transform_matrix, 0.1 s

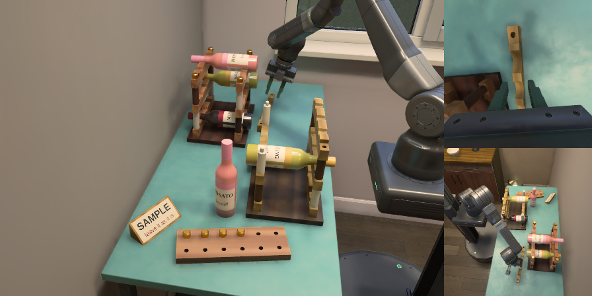R 508 -449 83, 24 -1 -97, -97 7 -24, 36. Base. Camera 452 985 757, 15 -82 -55, -98 -19 1
matrix: -0.070 -0.968 0.239 0.508 -0.998 0.069 -0.014 -0.449 -0.003 -0.240 -0.971 0.083; gripper: 0.036
base: 0.000 0.000 0.000

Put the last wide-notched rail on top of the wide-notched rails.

matrix: -0.071 -0.968 0.240 0.508 -0.998 0.069 -0.016 -0.449 -0.001 -0.241 -0.971 0.078
